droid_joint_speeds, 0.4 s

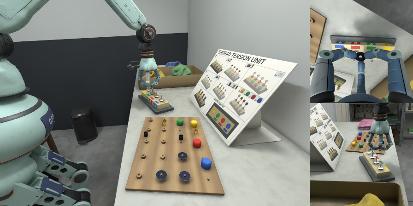R joints 0 37 94 -1 41 -62, 519 -1 863, -1 -1 -100, 47 89 -1, 21, tips 0 -21 132, 15 8 132, -16 8 132. Torso joints 272. Camera 237 -686 1118, 37 83 -43, 90 -43 -5

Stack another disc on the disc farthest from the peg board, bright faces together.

[-0.33, 0.16, -0.33, -0.06, 0.16, 0.46, 0.96, 0.000, 0.000, 0.000, 0.000, 0.000, 0.000, 0.000, 0.000, 0.000, 0.000]
